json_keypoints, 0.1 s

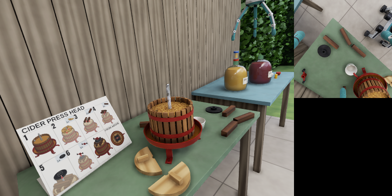R 315 -569 472, 0 0 -100, 0 100 0, 175, tips 0 -96 200, 83 48 200, -83 48 200. Base. Camera 227 465 493, 61 -74 -30, -79 -59 -14
{"arm": {"points": [314.7, -568.9, 592.2, 314.6, -666.6, 472.4, 314.5, -471.7, 472.0], "thumb": [0.0, -96.2, 199.6], "index": [83.2, 48.0, 199.6], "middle": [-83.2, 48.0, 199.6]}, "base": [0.0, 0.0, 0.000]}

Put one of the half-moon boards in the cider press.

{"arm": {"points": [315.1, -565.0, 593.7, 315.0, -663.0, 474.1, 314.9, -468.1, 473.2]}, "base": [-14.9, 47.8, 0.085]}
